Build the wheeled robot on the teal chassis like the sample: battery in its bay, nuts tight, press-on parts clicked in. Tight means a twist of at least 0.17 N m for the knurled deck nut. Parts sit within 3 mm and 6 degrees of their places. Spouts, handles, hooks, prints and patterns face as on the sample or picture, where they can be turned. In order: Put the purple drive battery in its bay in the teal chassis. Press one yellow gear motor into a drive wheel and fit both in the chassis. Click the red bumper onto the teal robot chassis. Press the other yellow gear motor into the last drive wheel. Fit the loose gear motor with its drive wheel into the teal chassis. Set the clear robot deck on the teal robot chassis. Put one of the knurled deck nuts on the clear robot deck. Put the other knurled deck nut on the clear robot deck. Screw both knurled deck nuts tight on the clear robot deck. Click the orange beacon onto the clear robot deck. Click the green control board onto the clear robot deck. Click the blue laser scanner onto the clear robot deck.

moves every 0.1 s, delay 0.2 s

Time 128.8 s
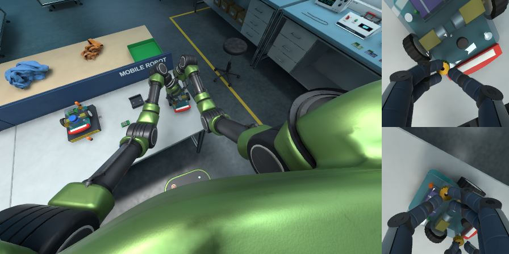C564 R485674410503600498586496449007t500487645i512512647m488512646e528633323 L474674381496600501595504468007t500512645i512488647m488488647e452624299

R501498498500452500500 L498499501500451500500
R501497497500433500500 L498498501500433500500
R501498497500424501500 L499499500500424500500
R501498497500420501500 L499499500501421500500
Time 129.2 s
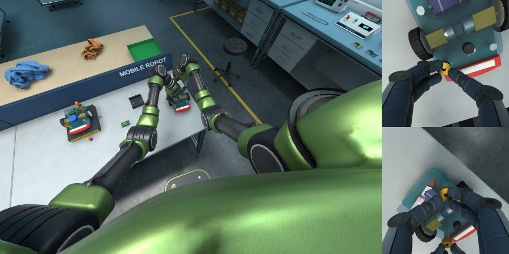C564 R485674410505600499599495487007t500487645i512512647m488512646e528630327 L474674381495600499600505508007t500512645i512488647m488488647e452629294

R501499498500423502500 L500500500501424499500
R500502498499444502500 L500503500502444499500
R499506497499472502500 L501507500502472499500
R499507498499511501500 L501507498501511499500
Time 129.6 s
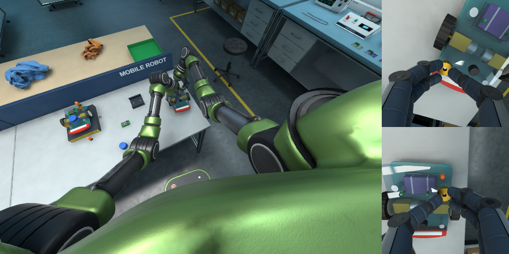C564 R486674410503600503578495563007t500487645i512512647m488512646e526618337 L473674382497600496563505578007t500512645i512488647m488488647e453636286

R498505499500544500500 L501505497500544500500
R498504499500567500500 L501505497500567500500i500501500
R498503499500577500500i500501501 L501505498500577500500
R498503500500581501500 L501504498500581499500i500500501
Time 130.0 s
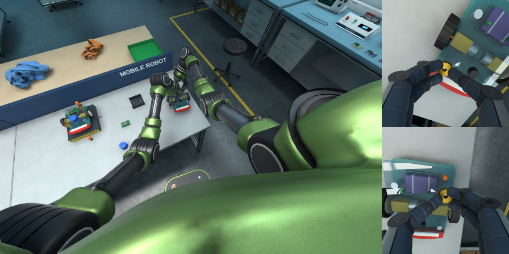C564 R485675411504600502592495540006t500487645i512510646m488512646e527622335 L474675382495600498581505558006t500513645i512488646m488490646e453635289

R498502500500578502500i500502501 L501503498499579498500
R498498500500558502500 L501499498499559497500m500498502
R498494500500530502500i500503502 L501495499499530497500t500500501m500497502
R499493499500490501500i500504502 L501495500499491498500
